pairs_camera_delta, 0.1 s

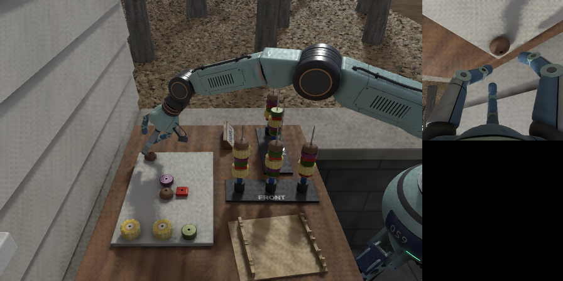R -192 -2 1042, -48 60 64, -85 -14 -51, 52, tips 0 -8 147, 48 28 147, -33 19 147. Base. Camera 656, -1 -82 -57

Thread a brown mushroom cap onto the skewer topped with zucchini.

position x=+0 y=+10 z=+7 grip=+1 index index_x=+0 index_y=+0 index_z=+0 middle middle_x=+0 middle_y=+0 middle_z=+0 | base forward=+0 left=+0 turn_left=+0.0
